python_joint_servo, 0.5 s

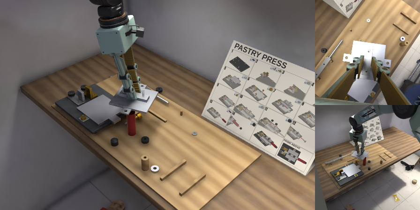R joints 2 54 71 -14 50 70, 1024 -99 161, 9 -19 -98, -89 -45 0, 27. Torso joints 153. Base. Camera 382 -864 844, 56 57 -60, 71 -70 0
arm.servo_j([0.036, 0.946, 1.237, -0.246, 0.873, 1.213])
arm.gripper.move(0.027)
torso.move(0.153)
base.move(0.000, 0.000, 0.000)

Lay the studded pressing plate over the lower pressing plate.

arm.servo_j([-0.108, 0.974, 1.286, -0.315, 0.926, 1.808])
arm.gripper.move(0.000)
